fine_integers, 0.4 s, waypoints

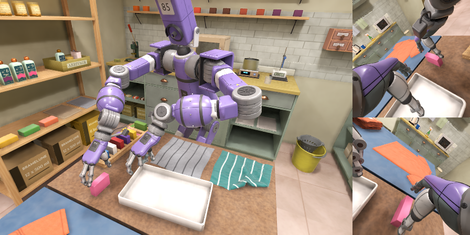R 630 105 886, 0 0 -100, 94 35 0, 96, tips 15 -10 124, 24 103 125, 7 104 125, -10 40 66. L 502 219 936, 0 0 -100, -100 0 0, 92, tips 15 7 125, 24 -101 125, 7 -100 125, -10 -40 66. Base. Camera 818 714 1449, -63 -63 -46, -72 69 4
62995,10545,88577,17952,25750,46,9600,1487,-995,12369,2365,10321,12518,658,10392,12528,-1003,4029,6579,50167,21943,93554,-22232,22176,27,9202,1511,660,12470,2393,-10057,12530,675,-10026,12545,-990,-4014,6597,0,0,0

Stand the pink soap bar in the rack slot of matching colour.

63098,10526,86005,17896,25816,-31,9600,1498,-947,12390,2367,10220,12525,657,10251,12527,-1002,4016,6521,50167,21939,93554,-22234,22174,29,9229,1517,666,12478,2354,-10064,12609,672,-10043,12544,-1015,-4022,6607,-72,17,0
